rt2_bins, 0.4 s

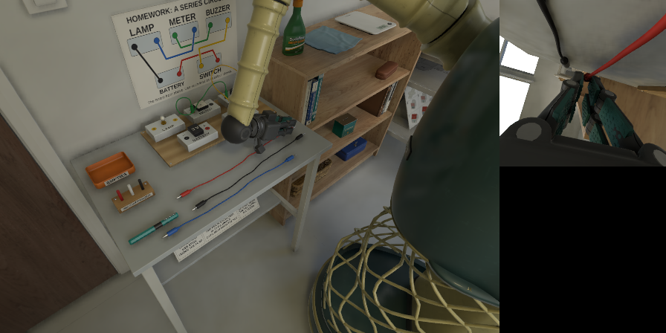R 525 -188 45, -44 -81 -39, 88 -48 -1, 11. Base. Camera 344 580 647, 27 -64 -72, -92 -38 0

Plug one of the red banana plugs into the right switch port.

0 153 119 169 166 109 86 255 128 128 128
